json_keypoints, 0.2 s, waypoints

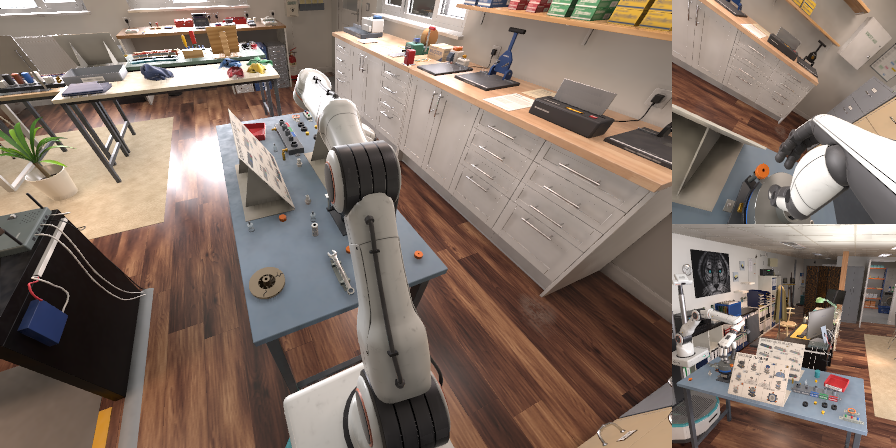R 710 -226 201, -1 -1 -100, -19 -98 1, 38, tips 21 36 176, 34 96 178, 9 96 178, -14 57 94, -30 56 84. Base. Head -22 45. Camera 18 125 689, 66 -27 -71, -37 -93 0
{"arm": {"points": [710.7, -225.5, 320.9, 715.2, -197.8, 200.6, 704.1, -255.1, 201.2], "thumb": [21.0, 36.4, 176.3], "index": [34.0, 96.2, 177.9], "middle": [9.2, 95.9, 177.9], "ring": [-13.8, 56.7, 93.6], "little": [-30.0, 55.7, 84.3]}, "base": [0.0, 0.0, 0.000], "head": [-0.384, 0.782]}

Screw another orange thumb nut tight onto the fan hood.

{"arm": {"points": [666.3, -205.1, 325.1, 658.8, -177.9, 204.9, 673.3, -234.0, 205.3], "thumb": [21.1, 36.3, 176.3], "index": [33.9, 96.3, 177.9], "middle": [9.2, 94.9, 177.9], "little": [-30.4, 56.3, 83.9]}, "base": [0.2, 0.3, 0.001]}
